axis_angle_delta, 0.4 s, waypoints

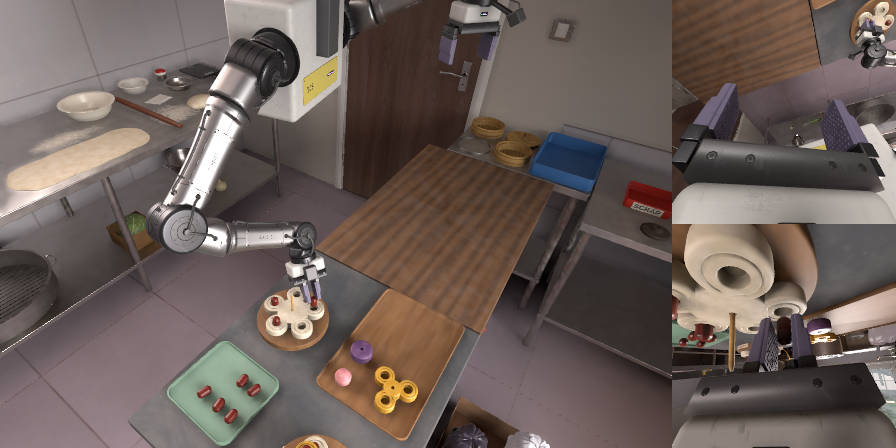R 225 -333 879, 38 -33 -86, 65 76 0, 19. L 449 -8 1462, 0 -2 -100, -68 -74 2, 94. Base. Camera 563 -977 1740, -30 71 -64, 91 41 3

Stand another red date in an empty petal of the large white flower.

right position: 0.0 0.0 -1.4; gripper: 2.8
left position: 0.0 0.0 0.0
base: 0.0 0.0 0.0
